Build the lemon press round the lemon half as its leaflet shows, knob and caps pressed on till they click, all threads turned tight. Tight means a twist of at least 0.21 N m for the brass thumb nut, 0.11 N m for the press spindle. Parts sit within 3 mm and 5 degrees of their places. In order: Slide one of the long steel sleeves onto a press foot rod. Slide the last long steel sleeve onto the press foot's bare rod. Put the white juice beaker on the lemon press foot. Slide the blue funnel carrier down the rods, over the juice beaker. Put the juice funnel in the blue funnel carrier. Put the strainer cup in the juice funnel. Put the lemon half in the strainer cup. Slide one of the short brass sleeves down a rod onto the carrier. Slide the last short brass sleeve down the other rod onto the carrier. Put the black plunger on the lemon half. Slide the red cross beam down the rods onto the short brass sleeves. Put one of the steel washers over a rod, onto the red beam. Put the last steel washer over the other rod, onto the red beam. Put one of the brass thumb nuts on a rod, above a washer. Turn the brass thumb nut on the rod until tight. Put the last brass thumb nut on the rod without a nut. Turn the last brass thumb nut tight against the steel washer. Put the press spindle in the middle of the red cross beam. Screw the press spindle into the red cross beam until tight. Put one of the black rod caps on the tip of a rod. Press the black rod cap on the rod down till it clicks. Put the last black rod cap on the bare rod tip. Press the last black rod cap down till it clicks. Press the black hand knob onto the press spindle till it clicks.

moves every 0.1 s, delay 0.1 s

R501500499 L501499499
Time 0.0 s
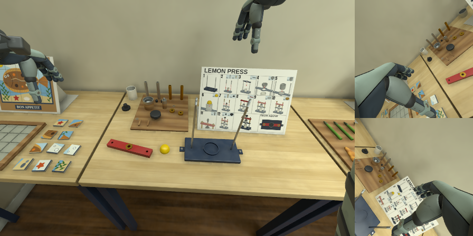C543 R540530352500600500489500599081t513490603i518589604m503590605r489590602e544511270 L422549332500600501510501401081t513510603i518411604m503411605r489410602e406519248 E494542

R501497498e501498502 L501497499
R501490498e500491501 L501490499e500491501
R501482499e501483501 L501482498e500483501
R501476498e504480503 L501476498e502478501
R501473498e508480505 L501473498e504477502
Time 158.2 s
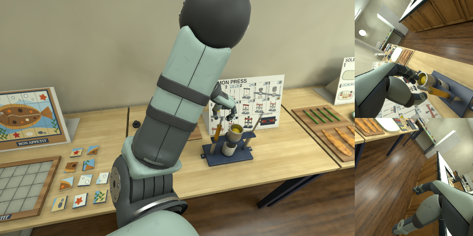C547 R611594222500600500600500500081t513492603i520586605m505588606r491534555e555510172 L542599354505600503400505504031t513482604i520439605m506439606r492466555e509514308 E565546

L494470527499487500500
L489487537499484500500e494503511
L484503544499483500500i500499500
L481511546499483500500
L480512546500483500500
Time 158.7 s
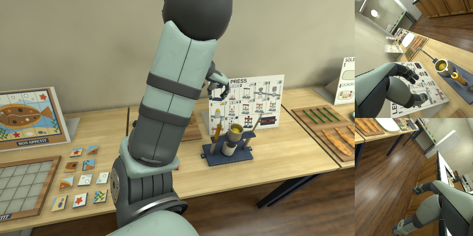C547 R611594222500600500600500500081t513492603i520586605m505588606r491534555e555510172 L536596373504600502403504476034t512484604i520438605m505438606r492466555e504515315 E565546

L480512545500483501500
L480512545500483501500
L481511544500483500500
L481511544500482500500
L481511545500482501500
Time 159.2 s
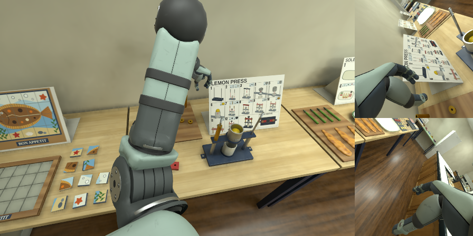C547 R611594222500600500600500500081t513492603i520586605m505588606r491534555e555510172 L525603399503600501416503445034t512484604i520437605m505438606r492466555e499524329 E565546

L481512545500483501500
L482513544500483500500
L482514543500483500500
L484520540500483501500
L488527537501483501500
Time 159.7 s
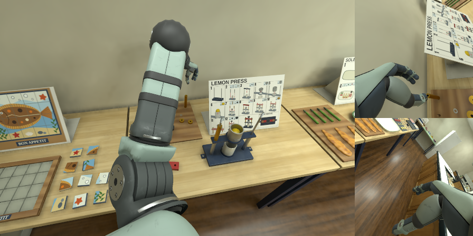C547 R611593222500600500600500500081t513492603i520586605m505588606r491534555e556510172 L516612424501600500439501421034t512484604i520437605m505438606r492466555e494538342 E565546

L493534532501484501500
L497540526500485500500
L499543521500486500500
L500542517501488500500
L500533510501493500500
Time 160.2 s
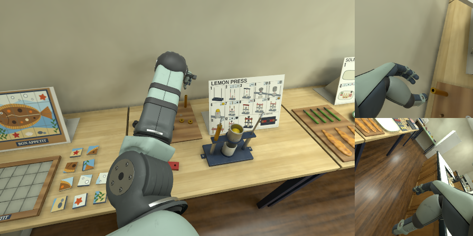C547 R611594222500600500600500500081t513492603i520586605m505588606r491534555e555510171 L514634440500600500463500407034t512484604i520437605m505438606r492466555e494561351 E565546

L500522502
L500510498
L500502497500500500500
hold
L500499498
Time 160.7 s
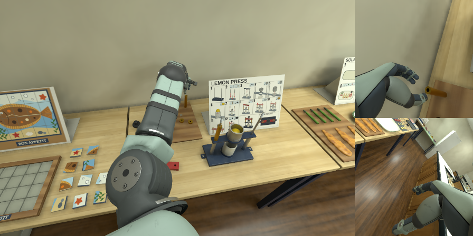C547 R611594222500600500600500500081t513492603i520586605m505588606r491534555e556510171 L514640441500600499466500406034t512484604i520437605m505438606r492466555e494566353 E565546

hold
hold
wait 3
L500498498
L500498498
hold
